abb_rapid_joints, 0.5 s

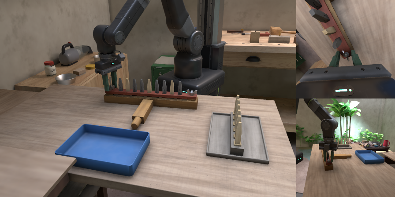R joints 6 37 95 0 48 80, 503 -112 67, 0 0 -100, 100 6 0, 36. Torso joints 462. Base. Camera 1161 692 469, -68 -61 -41, -65 76 -4
MoveAbsJ [6.1,36.6,95.2,0.1,48.1,80.5], vmax, fine, tool0;
g_MoveTo 36.0;
Set_torso [462.5];
Set_base [0.0,0.0,0.0];

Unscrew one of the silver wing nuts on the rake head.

MoveAbsJ [6.1,36.5,95.2,0.1,48.2,80.4], vmax, fine, tool0;
g_MoveTo 0.0;
Set_base [0.1,0.0,0.0];
